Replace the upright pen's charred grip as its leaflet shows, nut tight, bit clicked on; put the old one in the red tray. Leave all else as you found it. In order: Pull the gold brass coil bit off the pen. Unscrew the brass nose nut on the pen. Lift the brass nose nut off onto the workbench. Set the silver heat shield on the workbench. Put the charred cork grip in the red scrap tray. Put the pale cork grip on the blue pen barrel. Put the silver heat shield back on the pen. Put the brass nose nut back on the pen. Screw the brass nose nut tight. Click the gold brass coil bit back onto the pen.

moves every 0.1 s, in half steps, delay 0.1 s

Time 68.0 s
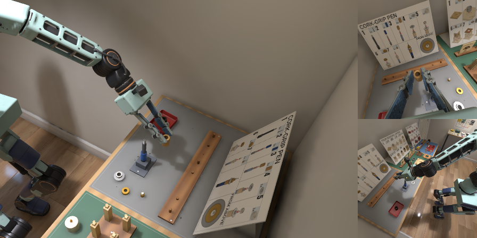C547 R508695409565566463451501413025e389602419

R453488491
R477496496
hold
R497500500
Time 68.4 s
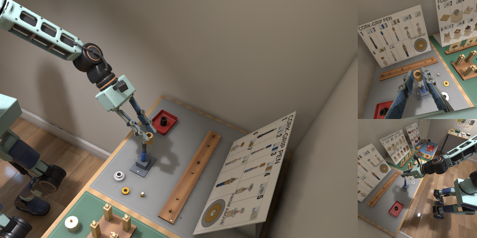C547 R497692407564567462449500414025e378598420

hold
hold
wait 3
R496500505
R492502509
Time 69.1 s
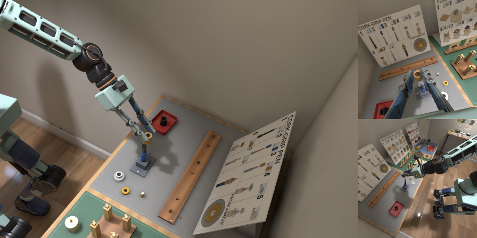C547 R497692407564567462449500414025e378598420

R488504516
R486508520
R490514515
R495520506
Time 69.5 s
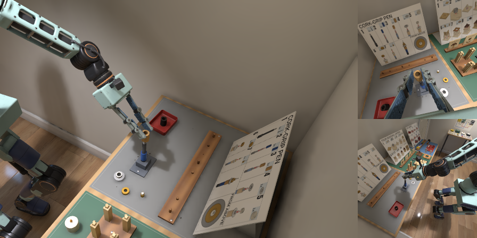C547 R494693410564567462449500414025e377597421

R499526502
R500526500
R500530500
R500534500
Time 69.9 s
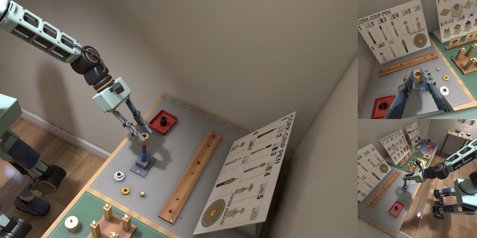C547 R494700411564567462449500414025e381598421

R500542500e525512492
R500546500
R501542498
R500534500
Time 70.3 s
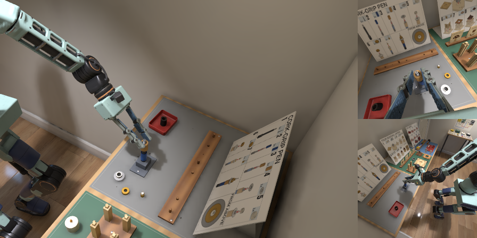C547 R494709411564567462449500414025e387601420

R500522500
R500512500
hold
hold
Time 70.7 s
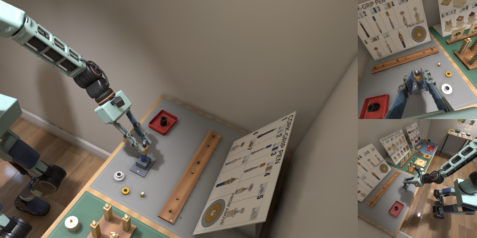C547 R494712411564567462449500414025e389602420

hold
R500504500500500500512
hold
hold
hold
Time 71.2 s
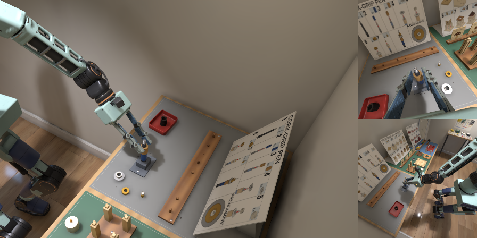C547 R494712411564567462449500414037e389602420

R499496502
R496492502
R490478502500500500515
R480458502
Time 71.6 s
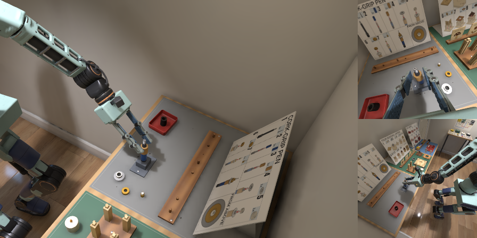C547 R493711411564567462449500414037e387601421

R464438496
R448428484502504501500
R438444473502506504500
R437484469502506504500
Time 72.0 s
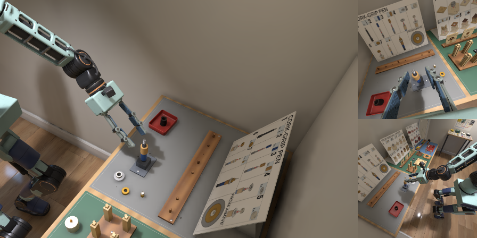C547 R484697409563567462448500415052e370595422

R445534472502508504500
R457574476502510504500
R467598483502508504500
R474604488502508504500
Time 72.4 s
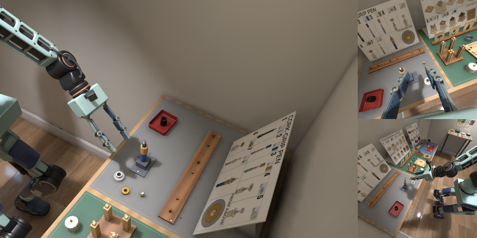C547 R474704404560569460444500417052e369595422

R479598490
R487582494502504501500
R490558497502504501500
R493534499
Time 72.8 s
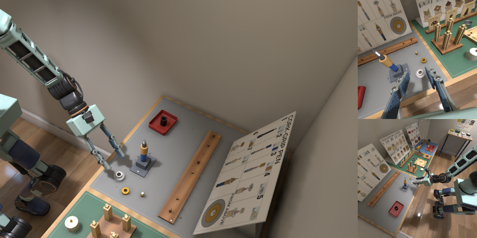C547 R469726401557571458440500420052e387601419

R496514499
R498504499
hold
hold
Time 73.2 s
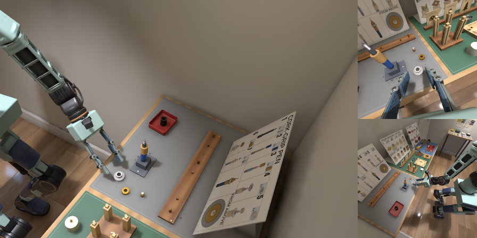C547 R469729401556571457440500420052e388602419

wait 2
R501502498500500500497
R505506497
R512514492
R517522486
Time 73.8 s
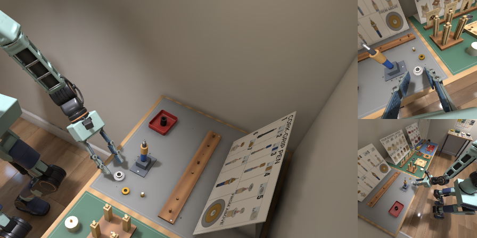C547 R469730401556571457440500420049e389603418

R520524483
R519524484
R513516490
R510508495
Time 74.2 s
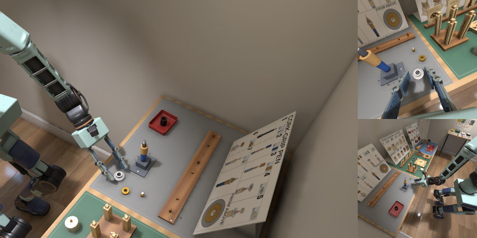C547 R473735397556571457440500420049e396607416

hold
hold
R500500500500500500479
hold
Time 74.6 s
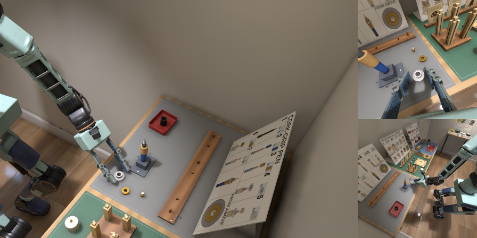C547 R474736397556571457440500420049e397607415

hold
hold
hold
hold
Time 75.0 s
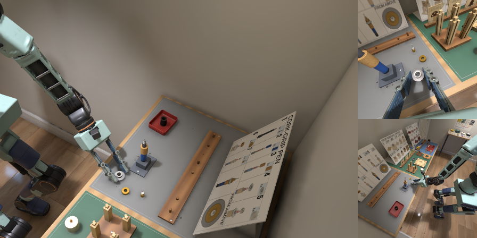C547 R474736397556571457440500420036e397607415

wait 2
R500494500
R500484500
R502464504
R503446508500498500500
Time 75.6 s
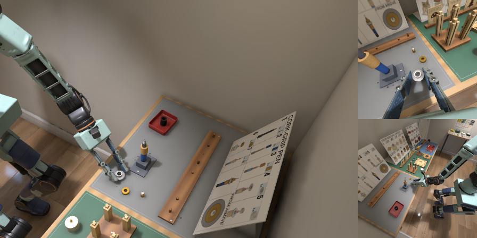C547 R474734397556571457440500420036e395606416

R510430516500496500500
R513422522500494500500
R518420528500492500500
R522420532500492500500
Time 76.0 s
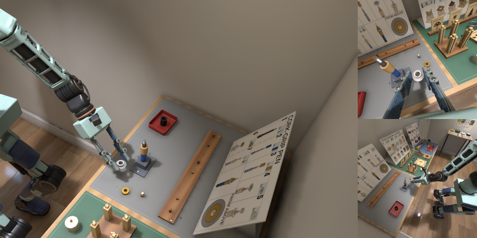C547 R476718401558571459442500418036e380599420

R527424539500492500500
R529432546500492500500
R529444546500494500500
R529454543500494500500
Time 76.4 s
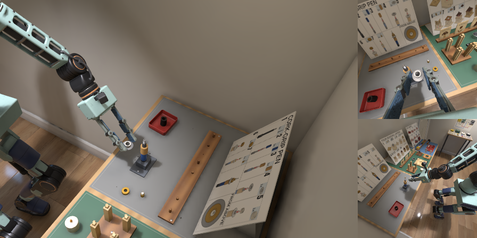C547 R481704409560571463447500415036e374596422

R521472528
R511486515500498500500
hold
hold
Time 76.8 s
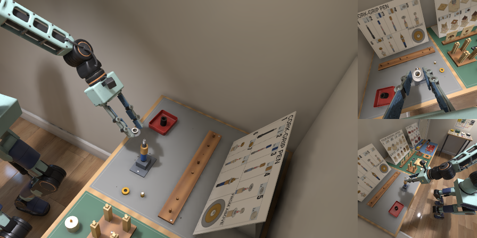C547 R486697415560571464449500414036e374596423

R500500500
hold
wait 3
R505500497
R513500490
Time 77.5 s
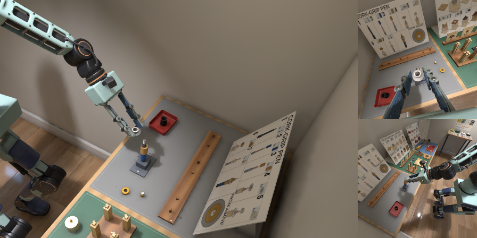C547 R486697415560571464449500414036e374596423

R527500484
R537502479
R531508479
R520510486
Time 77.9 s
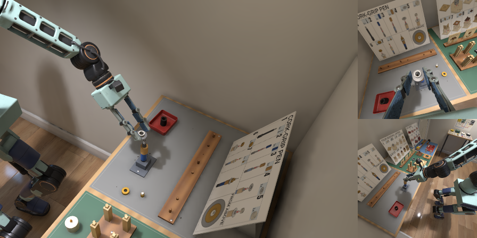C547 R493698411560572464449500414036e379598421

R510516495
R503524500
R500528500
R500526500
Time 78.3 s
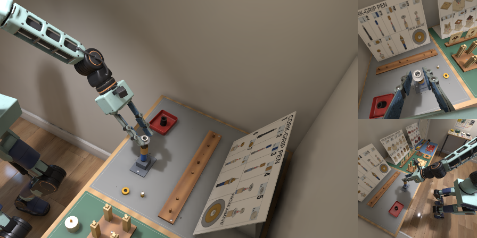C547 R494702410560571464449500414036e383599421

R502526501
R500526500
R500520500
R500510500
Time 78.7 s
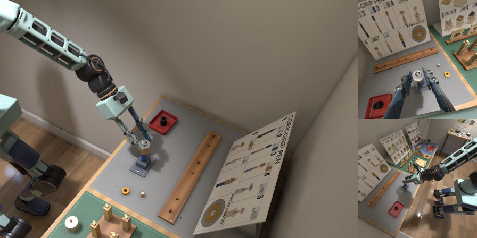C547 R494708411560571464449500414036e386601421

hold
hold
R498504499500500500513
hold
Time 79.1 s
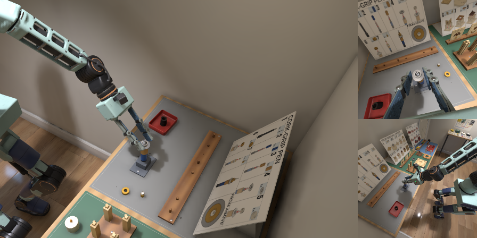C547 R494708411561571464449500414037e386601421

hold
hold
R500498500
R500494500
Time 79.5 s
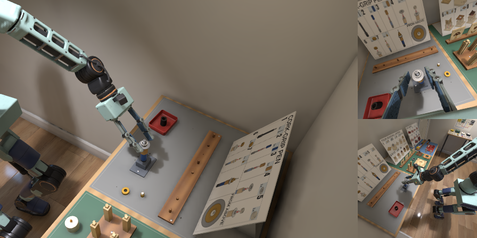C547 R494708411561571464449500414049e386601421

R497486500
R490468497
R483450486502500501490
R479436463506502511500
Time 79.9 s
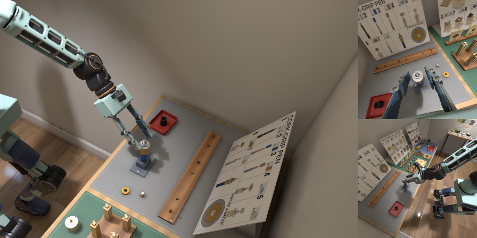C547 R492702409560571464449500414049e380598421

R479428445513506519500
R478428434516506521500
R479438429516506521500
R479470426517506523500
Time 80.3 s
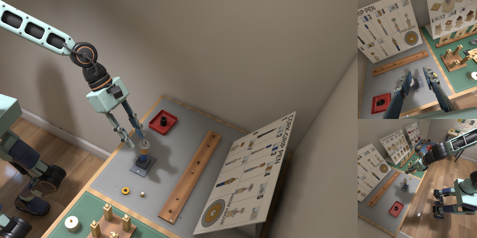C547 R488688398550581469446501416039e373596417

R481514431519508527500e527514450
R485558447522508530500
R489588464525510532500
R494602479524510531500
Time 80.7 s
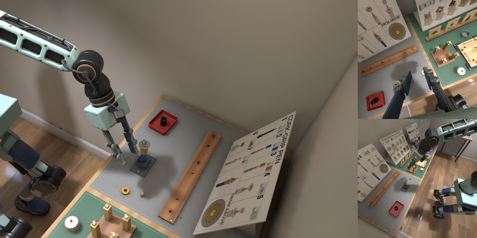C547 R484694385530593480441502420039e378599407

R496608486521510528500
R495606490518508526500
R495602496516506521500
R498588499513506516500
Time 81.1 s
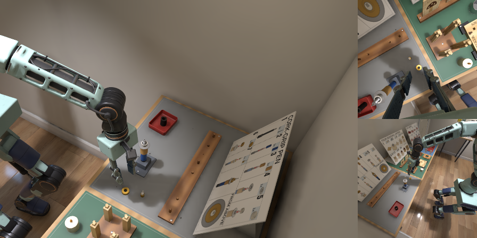C547 R483719382507600495435501424039e397614393

R498570499508504512500
R500544500505502507500
R500522500503502503500
R500506500
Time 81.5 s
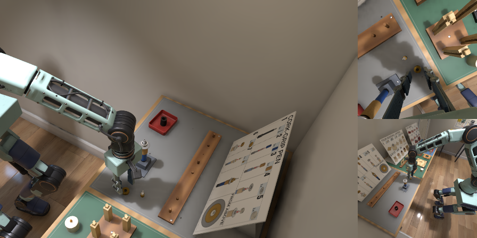C547 R483730382500600500433500426039e403620390

hold
hold
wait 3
R501504498500500500497
R501512498
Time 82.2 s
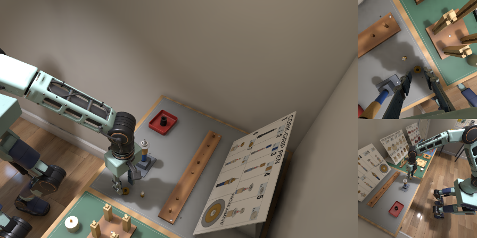C547 R483730382500600500433500426039e403621389

R500524500
R500532500
R500528500
R500518500
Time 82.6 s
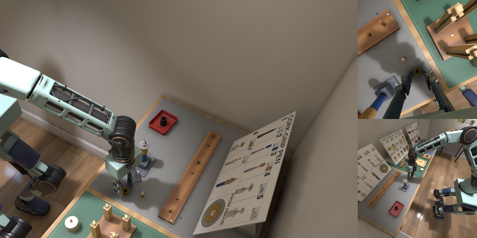C547 R483736382500600500433500426036e405623389

hold
hold
R500500500500500500477
hold
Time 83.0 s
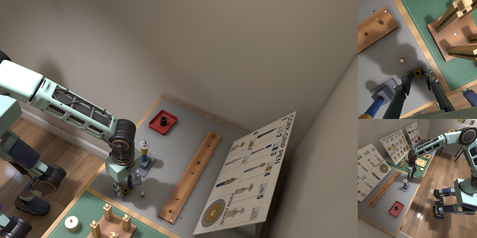C547 R483737382500600500433500426036e406623388

hold
hold
hold
hold
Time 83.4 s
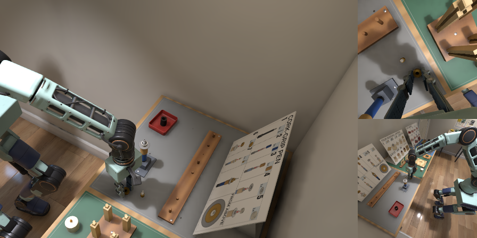C547 R483737382500600500433500426025e406623388

hold
hold
R500494500
R500484500
R502464504500494500500
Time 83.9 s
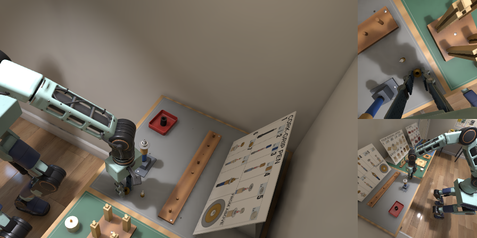C547 R483736382500600500433500426025e405623389

R505446512500488500500
R508424525500472500500
R510412538500458500500
R514410549499450502500
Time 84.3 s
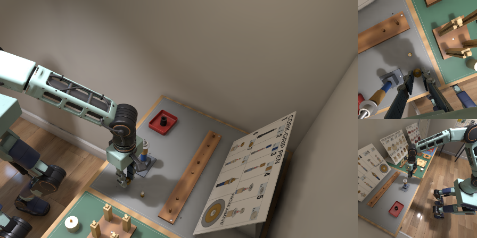C547 R484720387501600500449500414025e401618391

R517412557500448503500
R521422565502450501500
R521434568500452500500
R519448567500458500500
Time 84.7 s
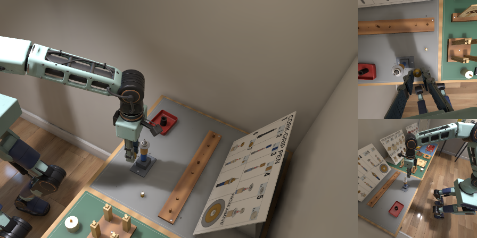C547 R488703400500600500484500401025e402616396

R517462557500466500500
R511478536500478500500
R506490518502488501500
R503498505
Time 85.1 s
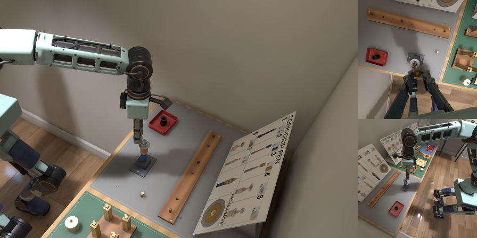C547 R491697409500600499502499400025e403616399

R502500501
hold
hold
hold
hold
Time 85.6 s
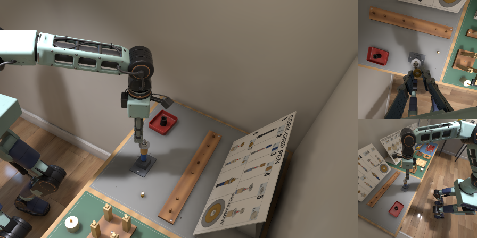C547 R491697409499600500503500400025e404617399

hold
R507500501
R516500500
R521502500
R520504501
R514506502500500497500
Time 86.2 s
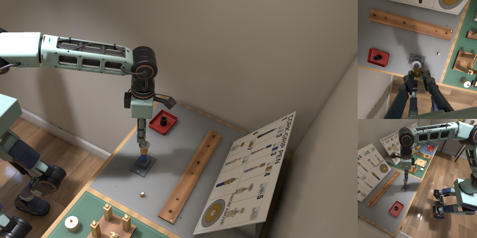C547 R494697409499600500503500400025e407619399

R507510501
R503512500
R501514498
R500514500
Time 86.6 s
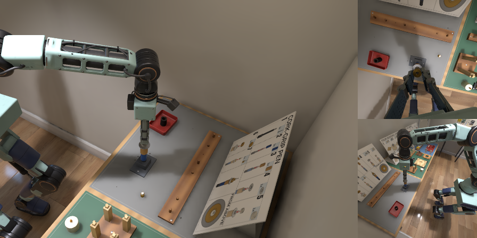C547 R496700409500600500503500400025e408621399

R500512500
R500512500
R500516500
hold
